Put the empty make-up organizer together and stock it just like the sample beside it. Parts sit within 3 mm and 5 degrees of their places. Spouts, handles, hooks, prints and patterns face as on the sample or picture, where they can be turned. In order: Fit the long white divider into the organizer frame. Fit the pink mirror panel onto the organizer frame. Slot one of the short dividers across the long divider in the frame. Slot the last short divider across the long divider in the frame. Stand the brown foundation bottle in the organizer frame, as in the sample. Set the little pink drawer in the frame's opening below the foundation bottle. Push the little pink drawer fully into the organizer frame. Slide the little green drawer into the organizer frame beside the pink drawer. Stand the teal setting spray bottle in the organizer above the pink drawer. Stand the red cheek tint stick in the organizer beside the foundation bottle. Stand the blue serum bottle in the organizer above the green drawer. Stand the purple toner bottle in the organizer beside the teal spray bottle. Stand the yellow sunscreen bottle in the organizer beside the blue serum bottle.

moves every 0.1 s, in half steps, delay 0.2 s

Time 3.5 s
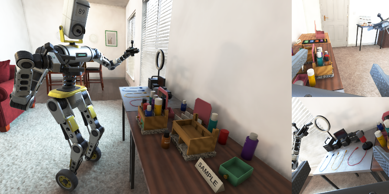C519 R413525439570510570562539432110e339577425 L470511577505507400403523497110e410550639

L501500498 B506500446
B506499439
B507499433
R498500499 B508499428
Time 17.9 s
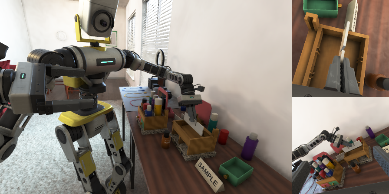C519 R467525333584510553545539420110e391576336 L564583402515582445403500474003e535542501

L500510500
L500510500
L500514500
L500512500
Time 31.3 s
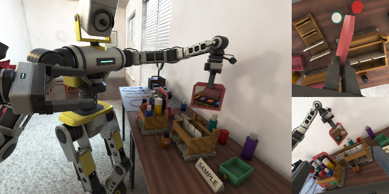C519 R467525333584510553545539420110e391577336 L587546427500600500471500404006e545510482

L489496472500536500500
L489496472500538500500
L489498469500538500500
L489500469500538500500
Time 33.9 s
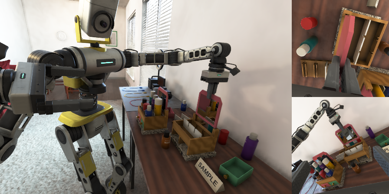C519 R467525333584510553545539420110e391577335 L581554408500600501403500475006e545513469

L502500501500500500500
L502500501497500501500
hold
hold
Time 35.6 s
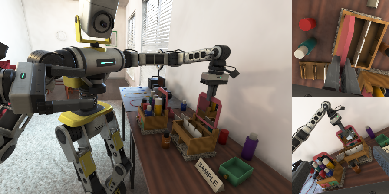C519 R467525333584510553545539420110e391577335 L580557407500600500403500475006e546514469

L500510500
L500510500
L500510500
L500510500
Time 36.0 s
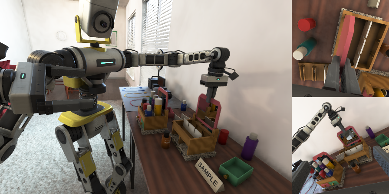C519 R467525333584510553545539420110e391577335 L581559407500600500403500475006e546516469

L500510500
L500508500
L500508500
L500510500
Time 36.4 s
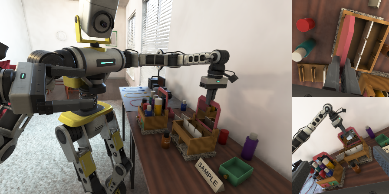C519 R467525333584510553545539420110e391577335 L580561407500600500403500475006e546517469

L500510500
L500510500
L500510500
L500510500
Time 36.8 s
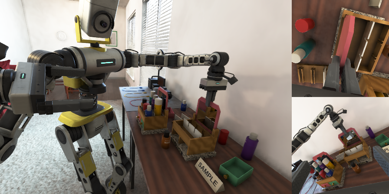C519 R467525333584510553545539420110e391577335 L581563407500600500403500475006e546518470

hold
hold
L499502502500500500511
L499500502
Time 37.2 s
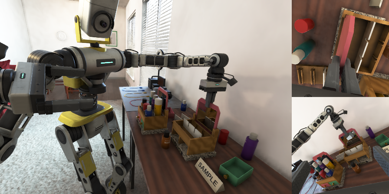C519 R467525333584510553545539420110e391577335 L581565407500600500403500475006e546518470

hold
hold
hold
hold
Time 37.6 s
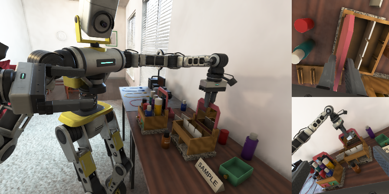C519 R467525333584510553545539420110e391577335 L580565407500600500403500475017e546518470

hold
L501490498
L500478496
L500460491496500498500
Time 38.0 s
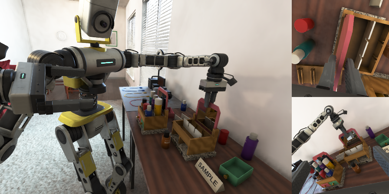C519 R467525333584510553545539420110e391577335 L580565407500600500403500475017e546518470

L502448487492500498500
L503450490482500495500
L504462493472500493500
L502466496466500492500
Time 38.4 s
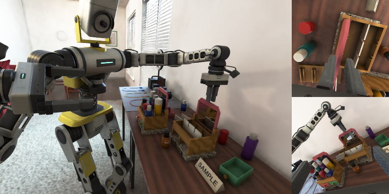C519 R467525333584510553545539420110e391577335 L581556405501600496403500475017e546515469

L501466498466500492500
L501470498470500493500
L500474500474500494500
L500482500480500494500
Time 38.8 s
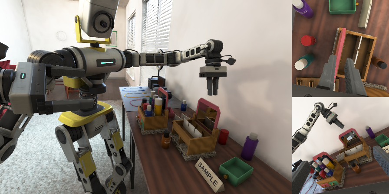C519 R467525333584510553545539420110e391577335 L581548405508596473403500475017e545515480

L501488498487500498500
hold
hold
hold
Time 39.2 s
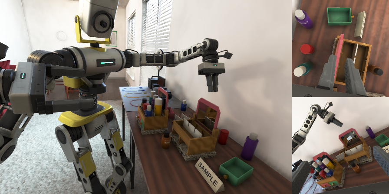C519 R467525333584510553545539420110e391577335 L581545404510591461403500475017e544517487

B499500501
B491500509
B477499524
R498498504 L497496505 B461499541
B449498553
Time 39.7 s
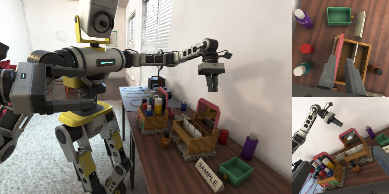C519 R467525333584510553546539420110e391577336 L581545406510592461403500474017e543517488

L497498505 B444497557
B447497555
B455498547
B469499534
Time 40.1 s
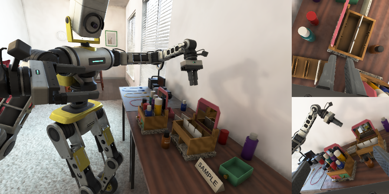C519 R463525348575510565557539428110e387577339 L565545437516591463408500460017e516517512

L502502496 B485500516
R502502496 L504502493
hold
hold
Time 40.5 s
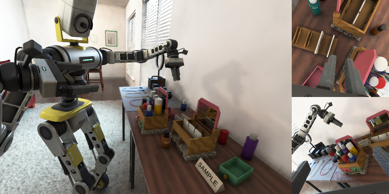C519 R458524359568510572564539434110e384577342 L550544457520591464413500451017e493517527

hold
R500500500
hold
hold
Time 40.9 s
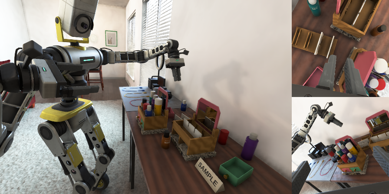C519 R458525358568510572564539434110e384577342 L551545456519592465413500451017e495517526

L504510502
L510522503498502499500
L519544507495502497500
L527560509493502496506
L532578512493504496500
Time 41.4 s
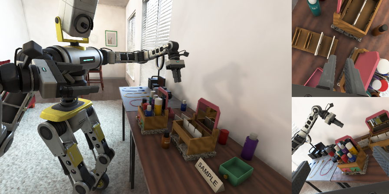C519 R458525358568510572564539434110e384577342 L552548456520591464412500452017e494518527

L537586512491506495505
L538590513489504495500
L538590513489504495504
L537590512492504494500
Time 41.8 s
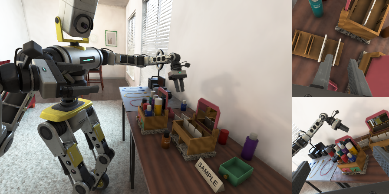C519 R458525358568510572564539434110e384577342 L559565459521588457411499455028e493526528

L537588512492504494500
L534580513491504495500
L529570510493504496500
L521550508495502497500
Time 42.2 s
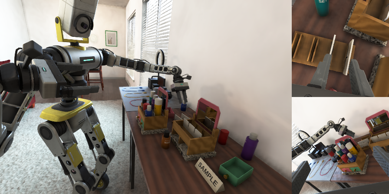C519 R458525358568510572564539434110e384577342 L566581461523585452410500457032e493535526

L513530505
L506512501498500499500
hold
hold
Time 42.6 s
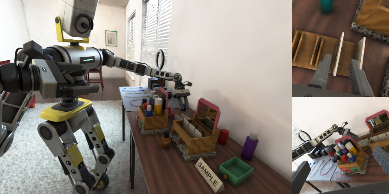C519 R458525358568510572564539434110e384577342 L571593463523582448409500459032e493540522

hold
L501508498
L502520496500500500494
L504536493
L505546489
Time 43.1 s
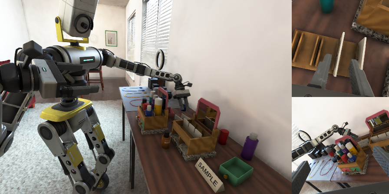C519 R458525358568510572564539434110e384577342 L571594463523582448409500459032e493541521

L504548493501500498500
L500542496
L500530500
L500522500
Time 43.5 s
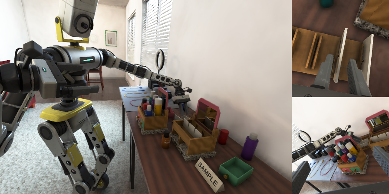C519 R458525358568510572564539434110e384577342 L572604461524582448409500459026e493545517

L500512500
hold
hold
L500500500500500500474
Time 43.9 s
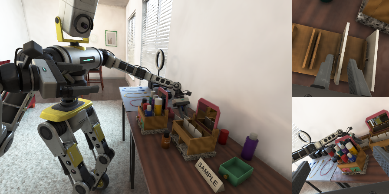C519 R458525358568510572564539434110e384577342 L572608461524582448409501459026e493547515

hold
hold
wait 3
L500488500
L499474502
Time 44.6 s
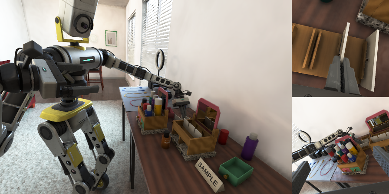C519 R458525358568510572564539434110e384577342 L572608461524582448409501459003e493547515

L499458502
L500444500
L499424493500496500500
L497410485500490500500
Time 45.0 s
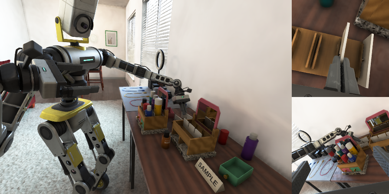C519 R458525358568510572564539434110e384577342 L572601461524582448409501459003e493545517

L493408474500478500500
L494416468500468500500
L494424463500462500500
L491430460499462502500
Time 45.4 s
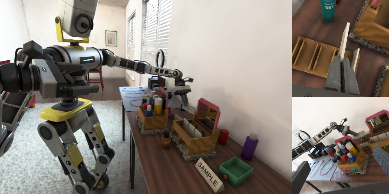C519 R458525358568510572564539434110e384577342 L571583457530582451414501449003e494537522

L490436459499462502500
L491436457500462500500
L490438454500460500500
L488440453498460499500
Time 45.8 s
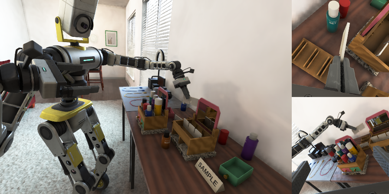C519 R458525358568510572564539434110e384577342 L569568449542582461431501427003e495530522

L487442451498462499500
L485444450500462500500
L486446448499462502500e518460435
L485450445499462502500
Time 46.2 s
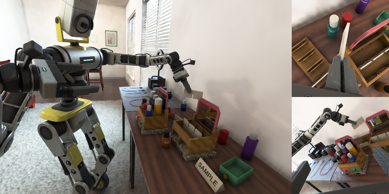C519 R458525358568510572564539434110e384577342 L567555439552582474455501411003e499524514

L482452443500462500500
L479458440500462500500
L479468435500462500500
L478484433500462500500
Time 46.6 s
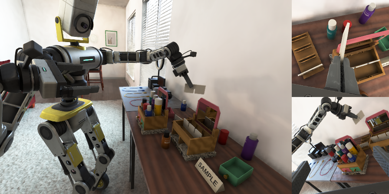C519 R458525358568510572564539434110e384577342 L563545427556582490481501402003e502516499

L479510435501462498500
L482536443499462497500
L487568460498468499500
L491592478500474500500
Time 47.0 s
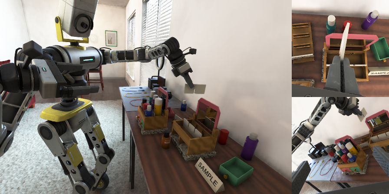C519 R458525358568510572564539434110e384577342 L559544413557582506510501400003e500511478

L496600491500486500500
L499594497
L500588500
L500580500
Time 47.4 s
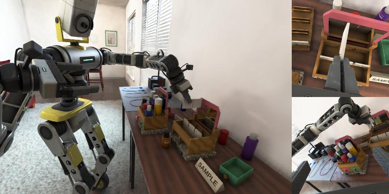C519 R458525358568510572564539434110e384577342 L557563409556582515525500403003e497519466

L500560500
L500538500
L500518500
hold
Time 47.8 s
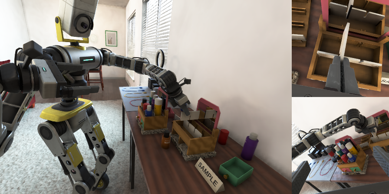C519 R458525358568510572564539434110e384577342 L557577409556582515525500403003e496528466

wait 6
L502502501
L502506501499498502500
L502508501
L500510500
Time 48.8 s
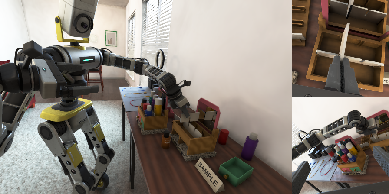C519 R458525358568510572564539434110e384577342 L557579409556582514525500403003e496529466

L500512500
L500512500
L500512500
L500510500
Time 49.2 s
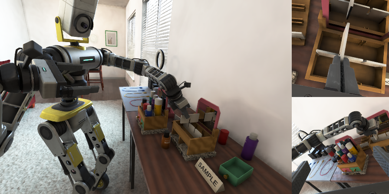C519 R458525358568510572564539434110e384577342 L558581409555582515526500403003e496530465

L500510500
L501510498
L500512500
L498512499
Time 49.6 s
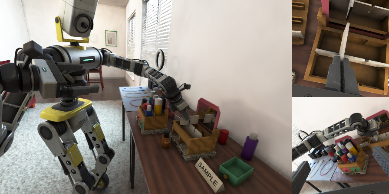C519 R458525358568510572564539434110e384577342 L558583409555582515526500403003e495531465

L500512500
L500510500
L500510500
L500512500
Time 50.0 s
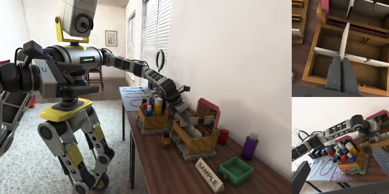C519 R458525358568510572564539434110e384577342 L558586409555582515526500403003e495532465

L500512500
L500510500
L500510500
L500512500
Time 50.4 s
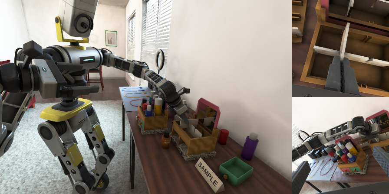C519 R458525358568510572564539434110e384577342 L558588409555582515526500403003e495533464

L500512500
L500510500
L500510500
L500512500
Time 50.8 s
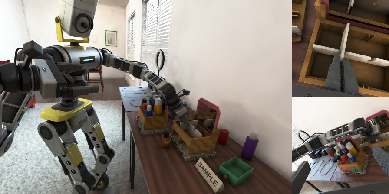C519 R458525358568510572564539434110e384577342 L558590409555582515526500403003e494534464

L500510500
hold
hold
L500500500500500500513
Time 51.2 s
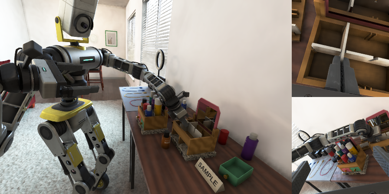C519 R458525358568510572564539434110e384577342 L558593409555582515526500403003e494535463

hold
hold
hold
L500498500
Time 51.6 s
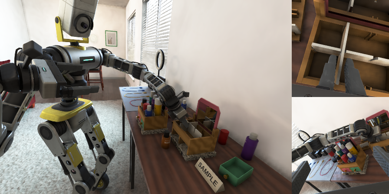C519 R458525358568510572564539434110e384577342 L558593409555582515526500403016e494535463

hold
hold
hold
L498488499
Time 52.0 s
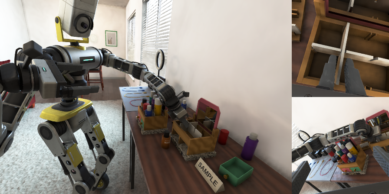C519 R458525358568510572564539434110e384577342 L558593409555582515526500403016e494535463

L496470498
L494444499
L492422503500504500500
L496406512501514498500
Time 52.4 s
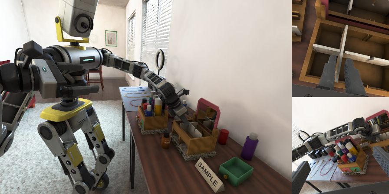C519 R458525358568510572564539434110e384577342 L557588408555582515526500403016e494534464

L501402521501526498505
L503406533500534496500
L505416543500536496500
L507428553500536496500
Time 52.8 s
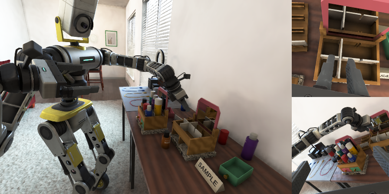C519 R458525358568510572564539434110e384577342 L556571411558581509516500401021e499525473

L508438560500538496505
L507450569500538496500
L507460578500538496500
L507480582499538497500
